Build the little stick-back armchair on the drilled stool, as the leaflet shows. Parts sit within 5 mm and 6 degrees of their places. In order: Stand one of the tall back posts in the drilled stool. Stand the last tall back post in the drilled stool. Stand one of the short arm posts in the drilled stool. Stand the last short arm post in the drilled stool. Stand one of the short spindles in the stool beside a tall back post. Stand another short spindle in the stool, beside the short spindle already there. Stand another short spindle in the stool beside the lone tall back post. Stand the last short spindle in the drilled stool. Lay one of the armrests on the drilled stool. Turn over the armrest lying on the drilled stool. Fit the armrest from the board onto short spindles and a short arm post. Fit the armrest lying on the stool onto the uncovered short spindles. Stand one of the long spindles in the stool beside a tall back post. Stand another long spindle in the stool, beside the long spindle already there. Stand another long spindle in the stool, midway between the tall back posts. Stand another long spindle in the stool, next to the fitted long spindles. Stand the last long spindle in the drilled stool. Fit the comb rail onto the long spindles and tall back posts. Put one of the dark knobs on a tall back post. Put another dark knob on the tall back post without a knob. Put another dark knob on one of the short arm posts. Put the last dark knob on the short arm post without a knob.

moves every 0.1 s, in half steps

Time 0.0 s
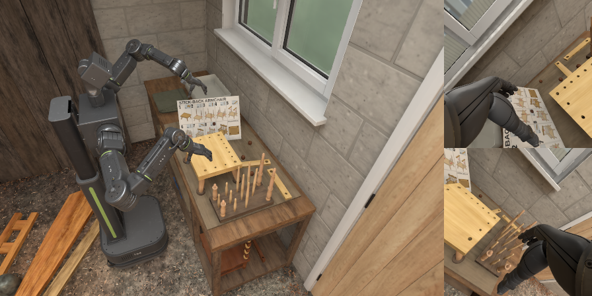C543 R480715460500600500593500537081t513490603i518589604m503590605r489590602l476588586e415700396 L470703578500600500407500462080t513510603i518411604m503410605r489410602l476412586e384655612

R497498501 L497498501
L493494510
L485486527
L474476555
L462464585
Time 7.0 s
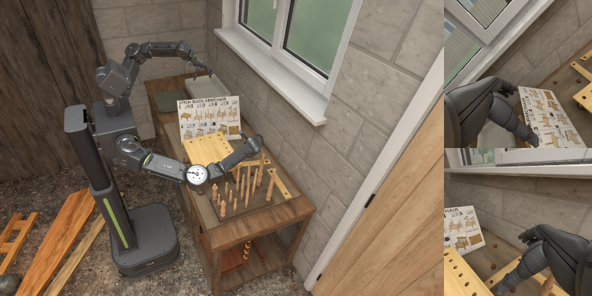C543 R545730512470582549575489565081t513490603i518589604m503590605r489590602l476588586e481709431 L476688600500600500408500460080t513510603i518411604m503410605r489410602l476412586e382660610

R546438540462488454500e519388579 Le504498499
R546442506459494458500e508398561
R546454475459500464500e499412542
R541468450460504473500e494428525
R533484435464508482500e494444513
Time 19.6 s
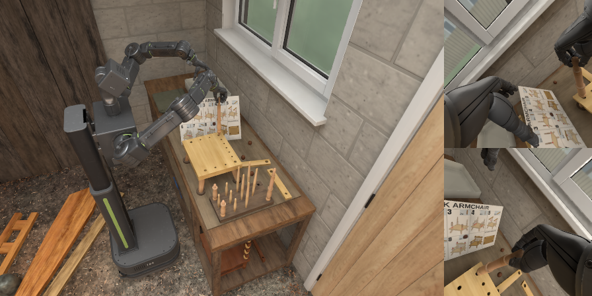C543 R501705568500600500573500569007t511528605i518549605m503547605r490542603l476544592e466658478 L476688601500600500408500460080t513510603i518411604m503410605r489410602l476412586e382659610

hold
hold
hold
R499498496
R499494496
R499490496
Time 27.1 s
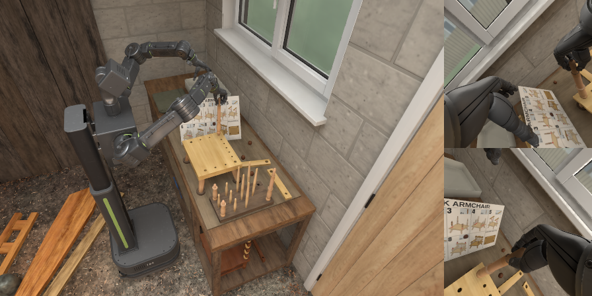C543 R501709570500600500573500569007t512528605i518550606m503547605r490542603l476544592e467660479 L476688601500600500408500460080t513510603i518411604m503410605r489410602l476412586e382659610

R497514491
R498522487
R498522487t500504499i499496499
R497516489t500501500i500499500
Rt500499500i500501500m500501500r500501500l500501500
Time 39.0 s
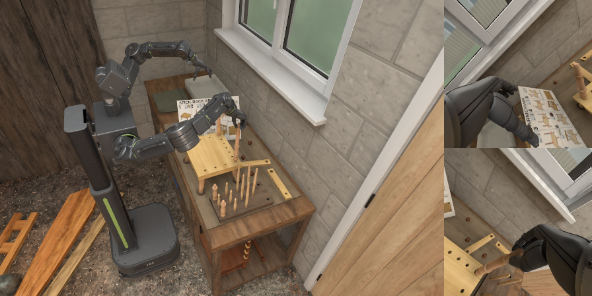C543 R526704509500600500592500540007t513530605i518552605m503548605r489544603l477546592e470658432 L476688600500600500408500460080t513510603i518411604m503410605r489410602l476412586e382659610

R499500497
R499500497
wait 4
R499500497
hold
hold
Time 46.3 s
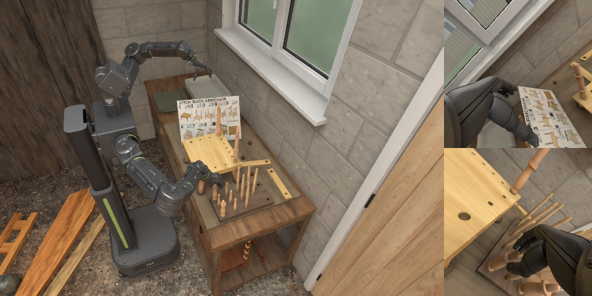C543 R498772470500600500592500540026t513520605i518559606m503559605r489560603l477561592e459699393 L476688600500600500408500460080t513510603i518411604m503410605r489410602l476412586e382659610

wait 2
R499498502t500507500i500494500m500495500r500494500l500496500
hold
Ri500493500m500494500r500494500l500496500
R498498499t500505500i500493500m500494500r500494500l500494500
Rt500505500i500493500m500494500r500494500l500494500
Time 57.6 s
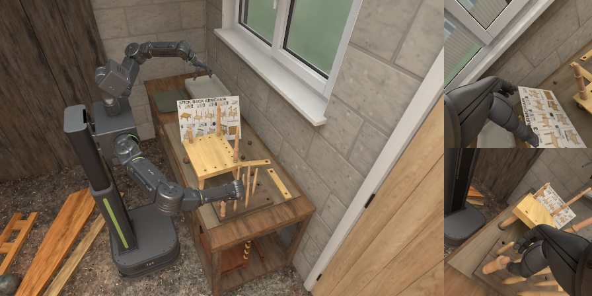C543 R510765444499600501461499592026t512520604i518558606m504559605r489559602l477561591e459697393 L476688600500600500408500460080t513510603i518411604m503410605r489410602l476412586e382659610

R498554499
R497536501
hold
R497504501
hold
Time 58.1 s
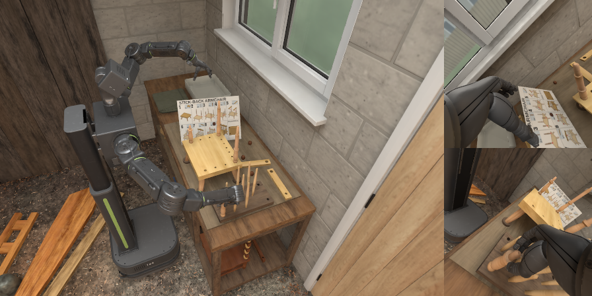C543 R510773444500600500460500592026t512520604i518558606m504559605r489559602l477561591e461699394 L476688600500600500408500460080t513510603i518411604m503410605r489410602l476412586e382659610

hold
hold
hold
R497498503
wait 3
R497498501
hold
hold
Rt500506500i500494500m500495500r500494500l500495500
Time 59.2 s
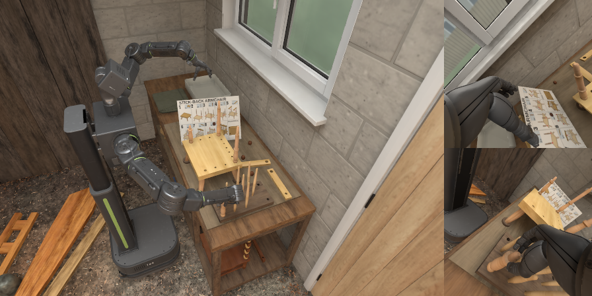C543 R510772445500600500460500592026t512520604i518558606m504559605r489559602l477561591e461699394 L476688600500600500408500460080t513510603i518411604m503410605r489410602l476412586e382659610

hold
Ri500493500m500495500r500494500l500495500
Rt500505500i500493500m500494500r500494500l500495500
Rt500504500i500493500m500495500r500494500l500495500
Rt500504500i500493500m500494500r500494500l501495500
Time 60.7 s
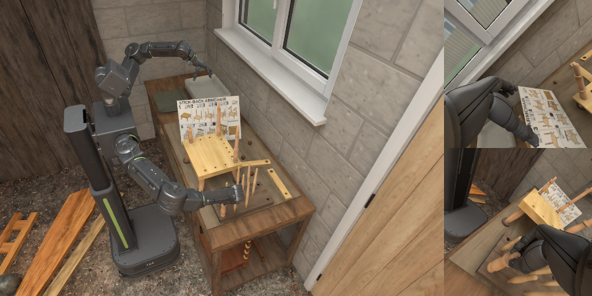C543 R509772445500600500460500592007t512527605i519547607m503547605r489539602l477541592e461699394 L476688600500600500408500460080t513510603i518411604m503410605r489410602l476412586e382659610

R498456499
R498428499e488480490
R497410501e485478489
R497390503e487472489
R494376506
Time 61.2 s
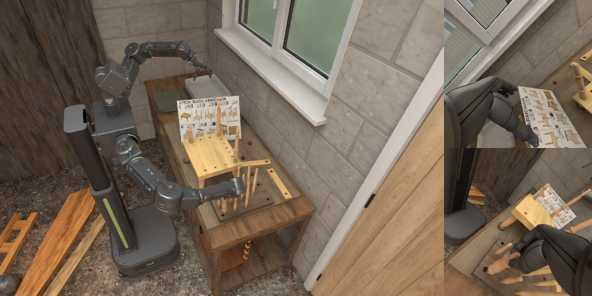C543 R510758445500600500460500592007t512527605i519547607m503547605r489539602l477541592e458696392 L476688600500600500408500460080t513510603i518411604m503410605r489410602l476412586e382659610

R487368521
R477370539
R463386564e501470504
R450406583e507468511
R441432601e515472518
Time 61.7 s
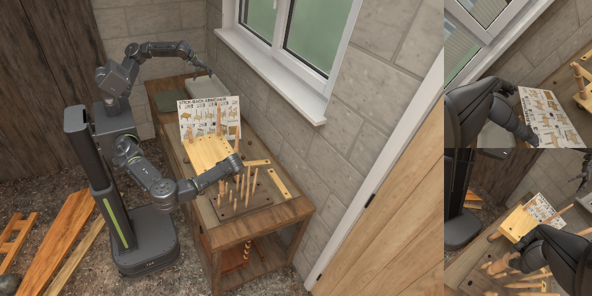C543 R505733454500600499460501592007t512527605i519547607m503547605r489539602l477541592e456690391 L476688600500600500408500460080t513510603i518411604m503410605r489410602l476412586e382659610

R434454613e520470523
R431476619
R429488622
R429496622
R433500617t503507499i499493498e539470550
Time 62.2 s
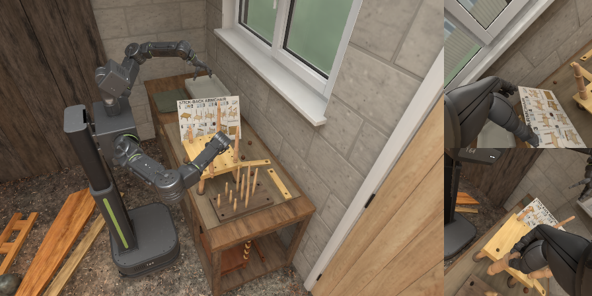C543 R492727476500600499460501592007t512527605i519547607m503547605r489539602l477541592e462684397 L476688600500600500408500460080t513510603i518411604m503410605r489410602l476412586e382659610

R442504597e535474549
R456510572e527480540
R475518540e517492524
R488524517
R496520505
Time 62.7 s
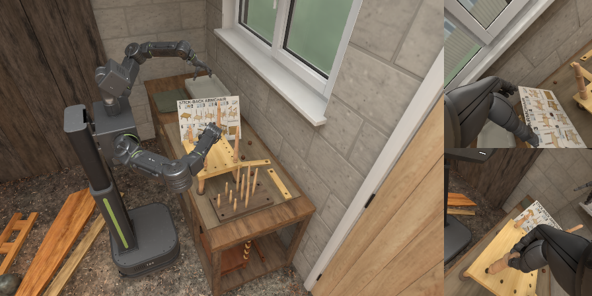C543 R483729493500600499460501592007t513527605i519547607m503546605r489539602l477541592e467680404 L476688600500600500408500460080t513510603i518411604m503410605r489410602l476412586e382659610

R498512499
hold
hold
hold
R496504501
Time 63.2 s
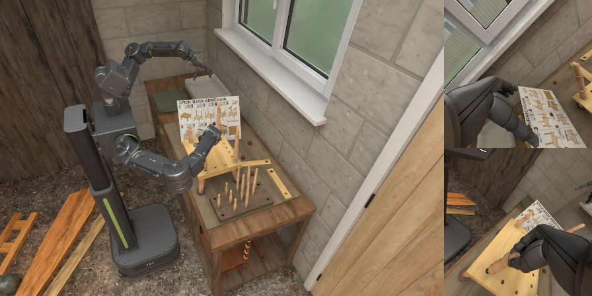C543 R483731493500600500460500592007t513527605i519547607m503546605r489539602l477541592e467681404 L476688600500600500408500460080t513510603i518411604m503410605r489410602l476412586e382659610

R494508500
R494514500
R494516498
R496518499
R498516499
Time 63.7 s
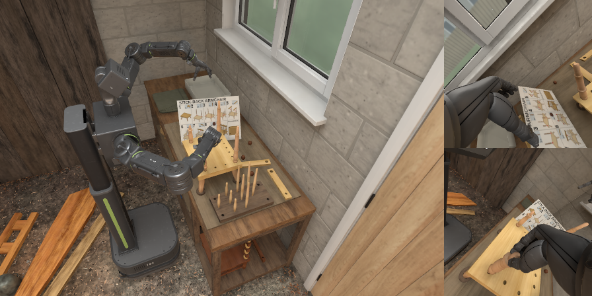C543 R482734493500600500460500592007t513527605i519547607m503546605r489539602l477541592e467682404 L476688600500600500408500460080t513510603i518411604m503410605r489410602l476412586e382659610

R498512499
hold
Rt501507498
hold
hold
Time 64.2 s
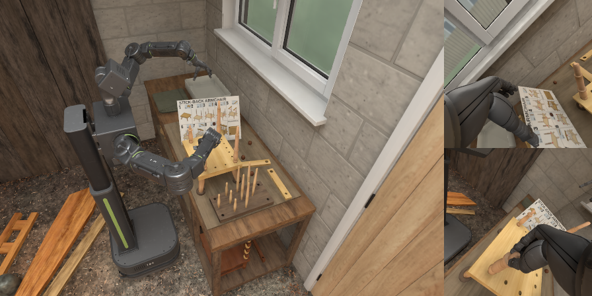C543 R482735493500600500460500592007t512527605i519547607m503547605r489539602l477541592e467683404 L476688600500600500408500460080t513510603i518411604m503410605r489410602l476412586e382659610

R502508501
R506516500
R508522501
R508522501t501505498i499495498m500499500
R506516500t500502500i500498500m500499500
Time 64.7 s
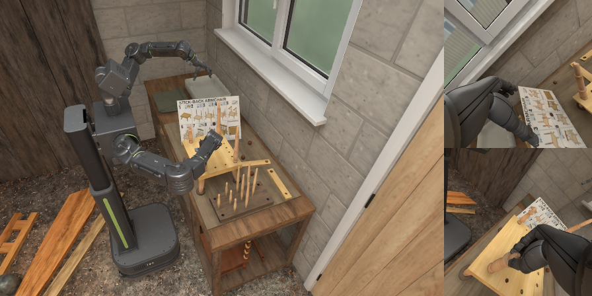C543 R484739493500600500460500592008t512526605i518546607m503546605r489539602l477541592e468684405 L476688600500600500408500460080t513510603i518411604m503410605r489410602l476412586e382659610

Rt500499500i500501500m500501500r500501500l500501500
Ri500502500m500502500r500502500l500502500
Rt500498500i500502500m500503500r500503500l500503500
Rt500498500i500503500m500503500r500503500l500503500
Rt500495500i500507500m500506500r500507500l500507500
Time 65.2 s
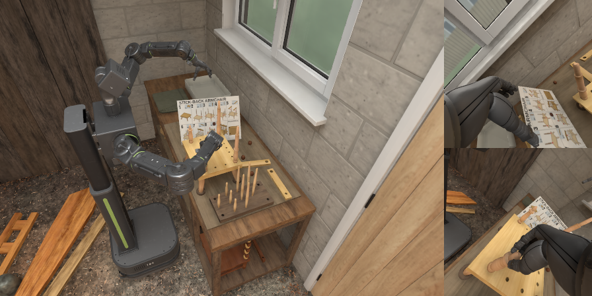C543 R484740493500600500460500592013t512524605i519550607m503550605r489543602l477544592e469684405 L476688600500600500408500460080t513510603i518411604m503410605r489410602l476412586e382659610

Rt501497499i499508499m500506500r500512500l499512500
Rt501500499i499506499r500511500l500511500
Ri499502499r500508501
R498496499t500501500i500501500m500502500r500505501l501505500
R498478499t500498500i500503500m500504500r500505500l500506500
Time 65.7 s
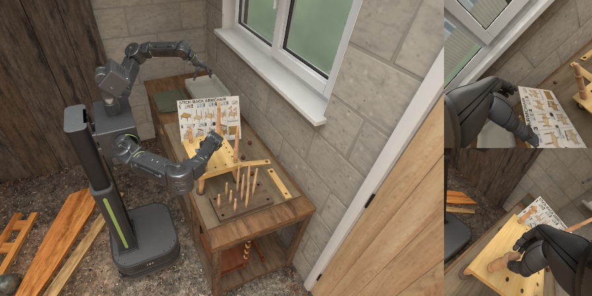C543 R484740493500600500460500592021t513522604i518556606m503556605r489556602l477557592e468684405 L476688600500600500408500460080t513510603i518411604m503410605r489410602l476412586e382659610

R501456498500502500500t500499500i500501500m500501500r500502500l500503500
R508438494500512500500e488476492
R516430488500524500500m500499500
R526434483500534500500
R531450481500542500500
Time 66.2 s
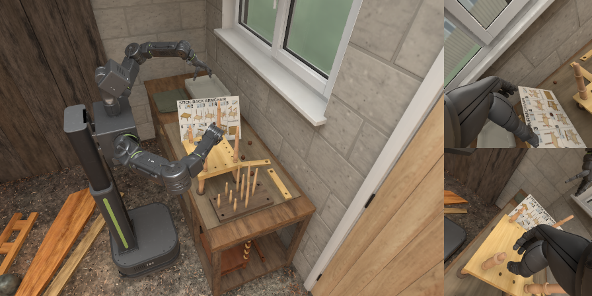C543 R488727491500600500473500596023t513521604i518557606m503557605r489557602l477559592e466681403 L476688600500600500408500460080t513510603i518411604m503410605r489410602l476412586e382659610

R536476480500546500500
R536502480500548500500
R536524480500548500500
R533540481501546498500
R531550481501546498500
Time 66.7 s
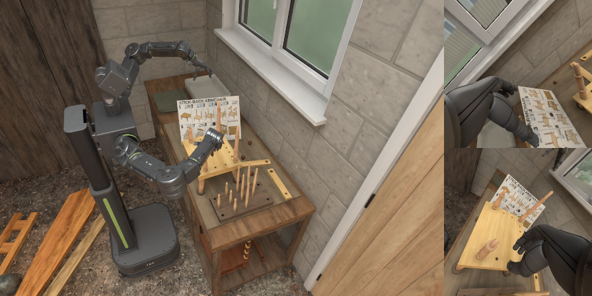C543 R496730487500600500508500600023t513521604i518557606m503557605r489557602l477559592e462682398 L476688600500600500408500460080t513510603i518411604m503410605r489410602l476412586e382659610

R531558481501546498500
R531564481500548500500
R531568481500548500500e500528494
R531570483500548500500e503530497
R531572483499548497500e506534500
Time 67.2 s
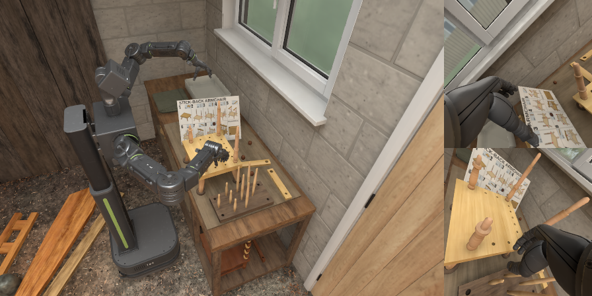C543 R503744483499600500542500591023t513521604i518557606m503557605r489557602l477559592e461687396 L476688600500600500408500460080t513510603i518411604m503410605r489410602l476412586e382660610

R531572483499548497500e508530502
R531572481499548497500e511528506
R531572481501548498500
R531572481500548500500
R531574483500546500500
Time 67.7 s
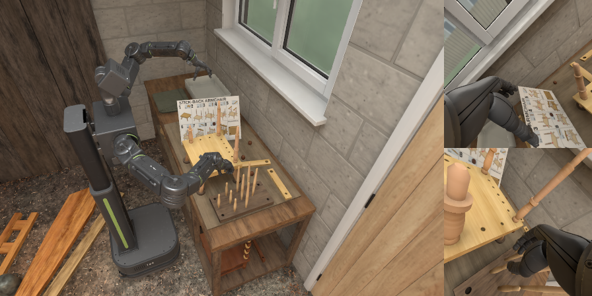C543 R509758480499600500568500573023t513521604i518557606m503557605r489557602l477559592e463693397 L476688600500600500408500460080t513510603i518411604m503410605r489410602l476412586e382659610

R531574483500544500500
R523574488499534497500
R513570492499524497500
R506564496
R501554498
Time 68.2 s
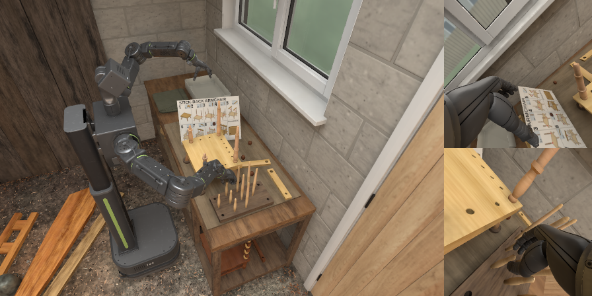C543 R514774477500600500583501556023t513521604i518557606m503557605r489557602l477559592e467698401 L476688600500600500408500460080t513510603i518411604m503410605r489410602l476412586e382659610

R498536499
R498518499
hold
hold
hold
Rt500502500i500496500m500497500r500497500l500497500
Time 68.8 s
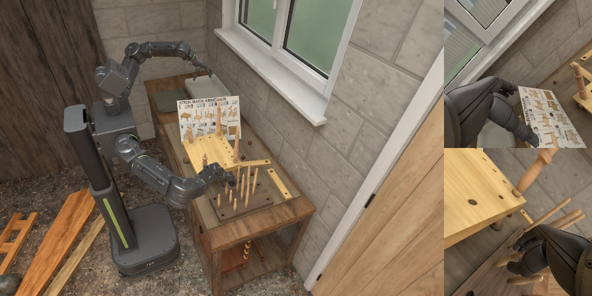C543 R514778477500600500583500555023t513522604i518557606m503556605r489557602l477559592e468700402 L476688600500600500408500460080t513510603i518411604m503410605r489410602l476412586e382659610

Rt500505500i500494500m500495500r500495500l500495500
Ri500494500m500495500r500495500l500495500
Rt500504500i500494500m500495500r500495500l500495500
Rt500504500i500494500m500495500r500495500l500495500
Rt500504500i500494500m500495500r500495500l500495500
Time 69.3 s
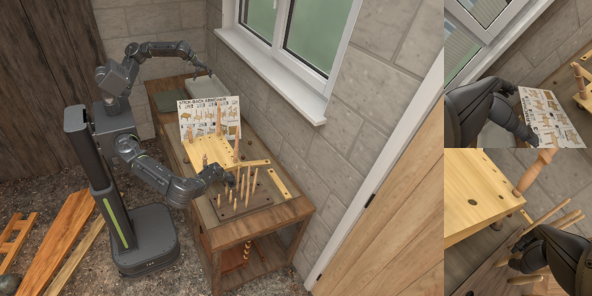C543 R514778477500600500583500555008t513528604i518548606m503549606r489550602l476551592e468700402 L476688600500600500408500460080t513510603i518411604m503410605r489410602l476412586e382659610

Rt500504500i500493500m500494500r500494500l500495500
Rt500499500i500498499m500494500r500494500l500495500
Rt500503499i500496498m500500499r500492500l501493500
Rt501506498m500501499
hold
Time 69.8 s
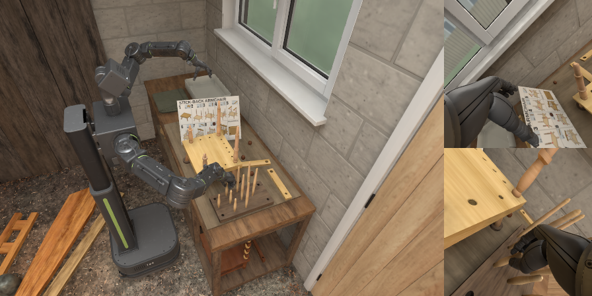C543 R514778477500600500583500555004t512528604i518545605m503545605r489541603l477543592e468700402 L476688600500600500408500460080t513510603i518411604m503410605r489410602l476412586e382659610

Ri499497500m500499500l500498500
Ri499496499
Rl500499500
hold
hold
R498480499e503486499
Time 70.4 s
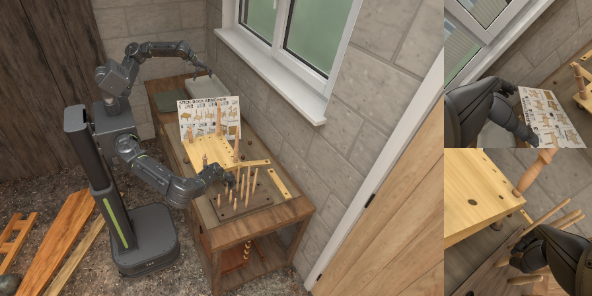C543 R514778477500600500583500555003t512529604i518545606m503545605r489539602l477541592e468700402 L476688600500600500408500460080t513510603i518411604m503410605r489410602l476412586e382659610

R498460499
R498438499
R498420499
R497400501
R497382501
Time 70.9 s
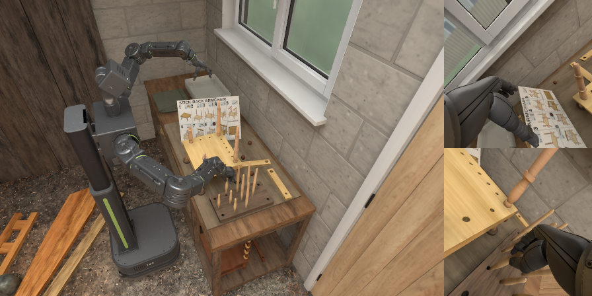C543 R514766477500600500583500555003t512529604i518545606m503545605r489539602l477541592e465696399 L476688600500600500408500460080t513510603i518411604m503410605r489410602l476412586e382659610

R496374507e485460487
R493372515e492458498
R486382537e509458518
R478398562e524454537
R469426591e539452561
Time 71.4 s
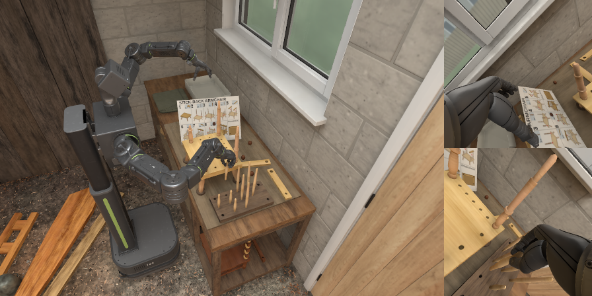C543 R513740482500600500583500555003t512529604i518545606m503545605r489539602l477541592e465687399 L476688600500600500408500460080t513510603i518411604m503410605r489410602l476412586e382659610

R463452610e549450583
R460472619
R458482625
R458488625
R456494625
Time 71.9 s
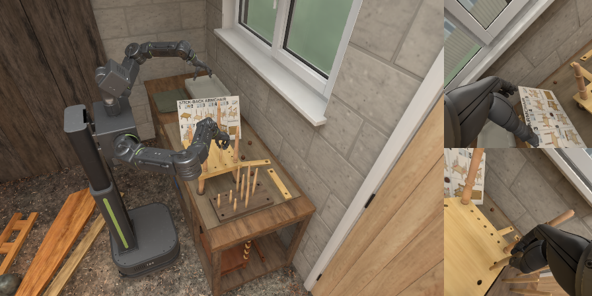C543 R506734504500600499583501555003t512529604i518545606m503545605r489539602l477541592e475678419 L476688600500600500408500460080t513510603i518411604m503410605r489410602l476412586e382659610

R458496625e533478622
R456498625e524478623
R458498625e516484627
R457498623e508492626
R459498623e500496624
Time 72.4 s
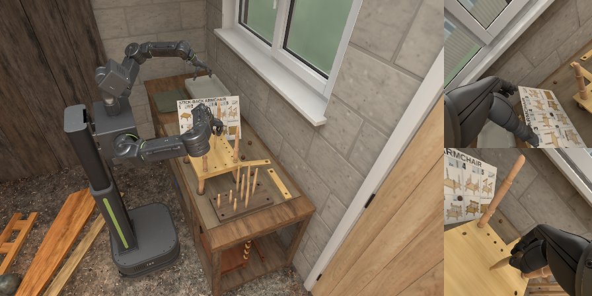C543 R496733534500600499583501555003t512529604i518545606m503545605r489539602l477541592e480674446 L476688601500600500408500460080t513510603i518411604m503410605r489410602l476412586e382659610

R459498623e493504626
R460500619e486506624
R460500613e479510617
R469504589e480510590
R478510562
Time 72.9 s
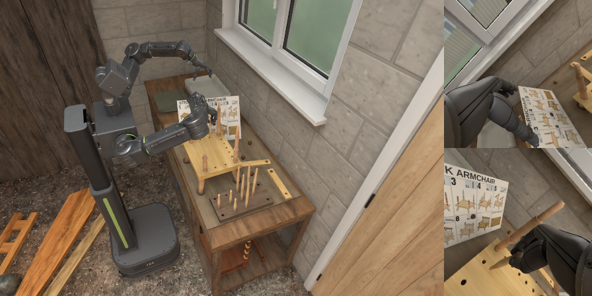C543 R488733559499600499583501555003t512529604i518545606m503545605r489539602l477541592e477675471 L476688601500600500408500460080t513510603i518411604m503410605r489410602l476412586e382659610

R490516530
R494520511
R498516499
R499510497
hold
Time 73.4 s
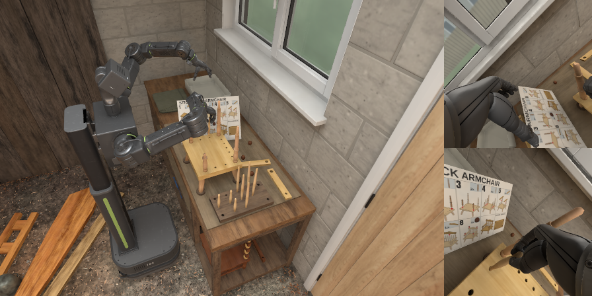C543 R487737563500600500583500555003t512529604i518545606m503545605r489539602l477541592e476677476 L476688601500600500408500460080t513510603i518411604m503410605r489410602l476412586e382659610

hold
hold
hold
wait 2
R500498494
hold
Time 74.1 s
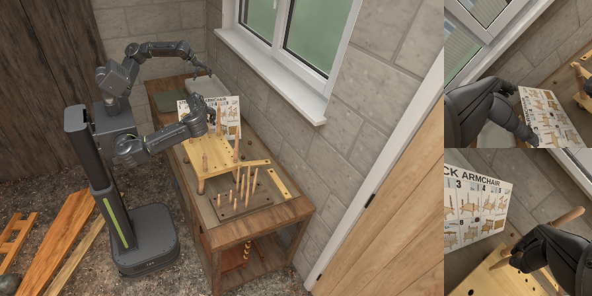C543 R487737563500600500583500555003t512529604i518545606m503545605r489539602l477541592e476677476 L476688601500600500408500460080t513510603i518411604m503410605r489410602l476412586e382659610

R500500494
hold
hold
hold
R503500497
R505502497
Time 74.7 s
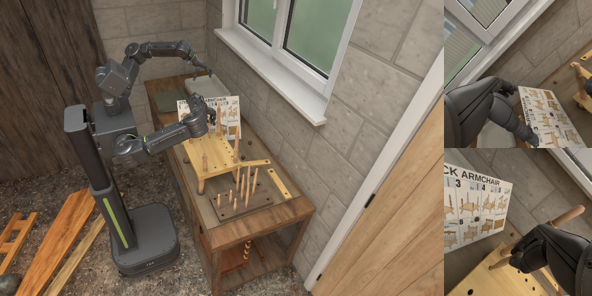C543 R487737563500600500583500555003t512529604i518545606m503545605r489539602l477541592e476677475 L476688601500600500408500460080t513510603i518411604m503410605r489410602l476412586e382659610

R507502498
R506504500
R503510499
R501516498
R499520497
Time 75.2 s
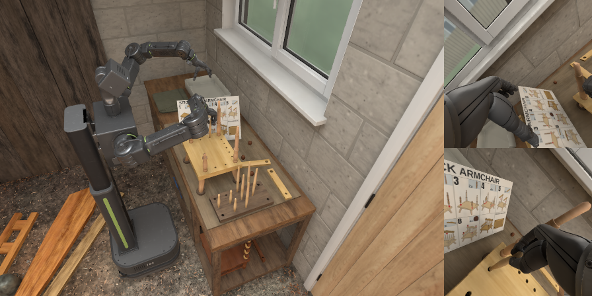C543 R488740563500600500583500555003t512529604i518545606m503545605r489539602l477541592e477679476 L476688601500600500408500460080t513510603i518411604m503410605r489410602l476412586e382659610

R499520497
R499514497
R499508497
hold
hold
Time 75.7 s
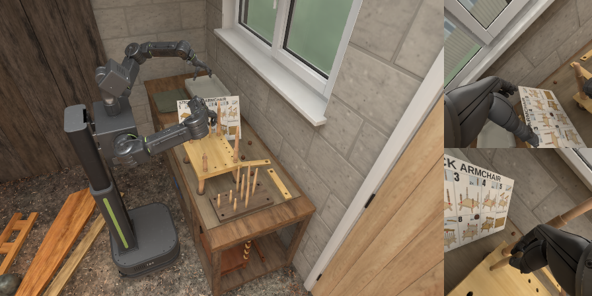C543 R488742563500600500583500555003t512529604i518545606m503545605r489539602l477541592e477681476 L476688601500600500408500460080t513510603i518411604m503410605r489410602l476412586e382659610

hold
R495504496
R494512494
R490518493
R490518493t501503499i500497499m500499499
R492512493t500501500i500499500
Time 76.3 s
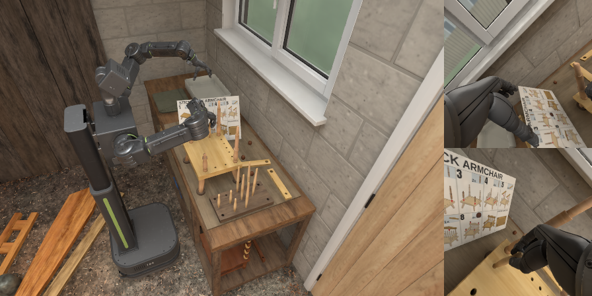C543 R487745562500600500583500555004t512529604i518545606m503545605r489539602l477541592e477682476 L476688601500600500408500460080t513510603i518411604m503410605r489410602l476412586e382659610

Rt500499500i500501500m500501500r500501500l500501500
Rt500499500i500501500m500502501r500502500l500502500
R499500497t500498500i500502500m500503501r500503500l500503500
Rt500498500i500503500m500503500r500503500l500503500
Rt500496500i500506500m500506500r500506500l500505500
